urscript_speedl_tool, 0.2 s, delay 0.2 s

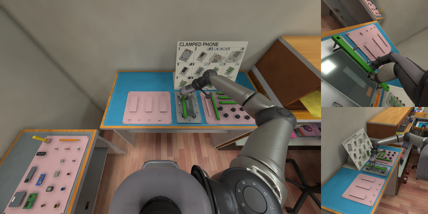R 142 550 386, -1 100 -2, -100 -1 2, 9, tips 13 28 104, 21 49 106, 6 49 106, -8 36 47. Base. Head 0 59. Camera 603, 0 86 51, 100 0 0

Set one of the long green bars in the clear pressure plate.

speedl(in_tool([0.002, 0.000, 0.028, -0.02, 0.00, 0.00]), a=5)
rq_move(255)
set_thumb([0.000, 0.000, 0.000])
set_index([0.000, 0.000, 0.000])
set_middle([0.000, 0.000, 0.000])
set_ring([0.000, 0.000, 0.000])
set_base([0.000, 0.000, 0.00])
set_head([0.00, 0.00])
